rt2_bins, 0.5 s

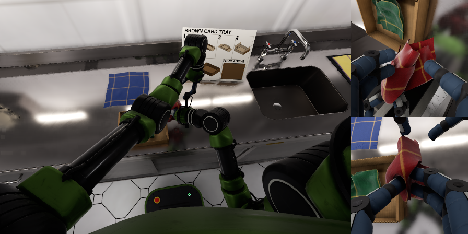R 461 -81 207, 66 10 -74, 0 -99 -13, 1, tips 0 -11 145, 12 8 146, -12 6 146. L 555 -104 191, -33 56 -76, -6 -81 -58, 36, tips 0 28 146, 12 -26 146, -12 -26 147. Base. Camera 99 -11 813, 48 -7 -88, -15 -99 0

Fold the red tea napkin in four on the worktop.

0 128 128 127 139 128 128 255 128 128 128 128 128 128 128 128 128 125 131 118 134 128 128 181 128 128 128 128 128 128 128 128 128 128 128 128
